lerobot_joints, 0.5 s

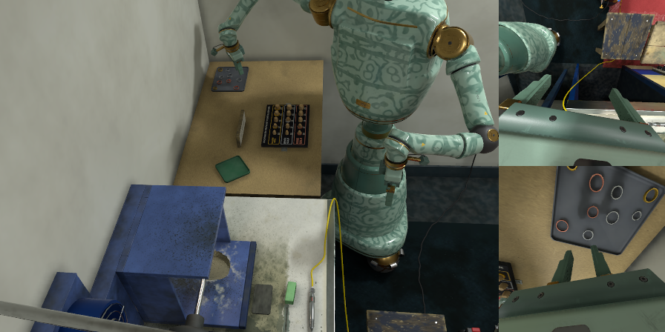R joints 66 107 -114 83 -87 58 -22, 101 -667 76, -12 8 -99, -47 -88 -1, 34. L joints 38 43 -40 110 106 -134 26, 414 262 139, 0 0 -100, 93 37 0, 110. Torso joints 430. Base. Camera 1426 642 1358, -49 -49 -72, -63 77 -10
{"right_j1.pos": 65.6, "right_j2.pos": 107.0, "right_j3.pos": -114.0, "right_j4.pos": 83.5, "right_j5.pos": -86.6, "right_j6.pos": 58.4, "right_j7.pos": -21.6, "right_grip.pos": 31, "left_j1.pos": 38.1, "left_j2.pos": 43.2, "left_j3.pos": -40.3, "left_j4.pos": 109.6, "left_j5.pos": 105.7, "left_j6.pos": -134.2, "left_j7.pos": 25.7, "left_grip.pos": 100, "t1.pos": 430.3, "forward.pos": 0.0, "left.pos": 0.0, "turn_left.pos": 0.0}

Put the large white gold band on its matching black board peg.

{"right_j1.pos": 66.3, "right_j2.pos": 103.6, "right_j3.pos": -117.8, "right_j4.pos": 76.8, "right_j5.pos": -81.7, "right_j6.pos": 57.1, "right_j7.pos": -26.7, "right_grip.pos": 31, "left_j1.pos": 38.2, "left_j2.pos": 43.2, "left_j3.pos": -40.4, "left_j4.pos": 109.5, "left_j5.pos": 105.7, "left_j6.pos": -134.2, "left_j7.pos": 25.7, "left_grip.pos": 100, "t1.pos": 430.3, "forward.pos": -0.1, "left.pos": -0.2, "turn_left.pos": 0.0}
